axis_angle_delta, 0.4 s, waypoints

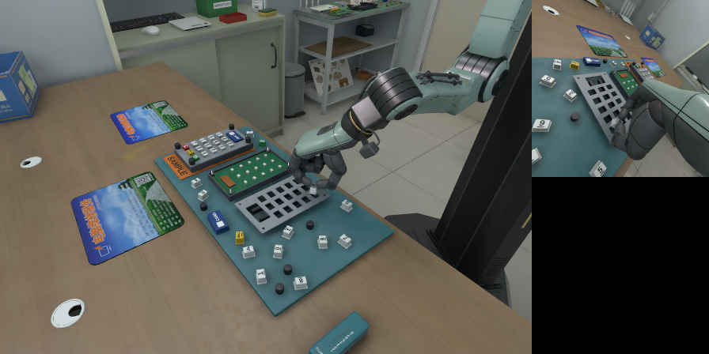R 510 159 52, -1 0 -100, 85 -52 -1, 0, tips 22 41 129, 24 69 131, 8 52 78, -13 50 70. Base. Camera 656 705 522, -6 -78 -62, -100 9 -2

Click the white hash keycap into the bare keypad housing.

position: 4.4 -6.0 0.0; rotation: 0.01 -0.02 1.00 21.8; gripper: 0.0; thumb: 0.1 0.5 -0.2; index: 0.0 -0.3 -0.2; middle: 0.0 0.1 -0.1; ring: 0.0 0.0 -0.2
base: 0.0 0.0 0.0
